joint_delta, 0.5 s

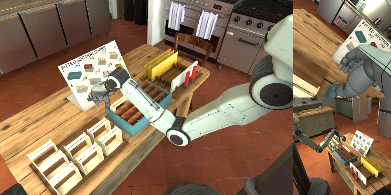R joints -43 25 101 -8 -89 10, 548 424 162, 2 0 -100, 86 51 1, 44, tips 19 25 149, 31 87 150, 9 88 150, -13 49 79. Torso joints 617. Base. Camera -170 447 871, 68 -25 -69, -32 -95 2

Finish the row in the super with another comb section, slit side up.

R377558398429524609501t500500500i500500500m500500500r500500500 B500500500
